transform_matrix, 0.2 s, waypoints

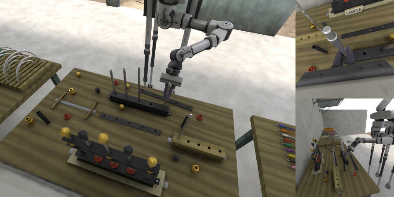R 745 143 963, 71 0 -70, 0 -100 1, 12. Base. Camera 1247 164 1556, -61 -15 -78, -30 95 5
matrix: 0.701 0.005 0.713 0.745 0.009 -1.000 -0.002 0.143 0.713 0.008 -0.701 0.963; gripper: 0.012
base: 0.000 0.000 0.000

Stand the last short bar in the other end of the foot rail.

matrix: 0.701 0.005 0.714 0.744 0.010 -1.000 -0.003 0.143 0.713 0.009 -0.701 0.958; gripper: 0.000
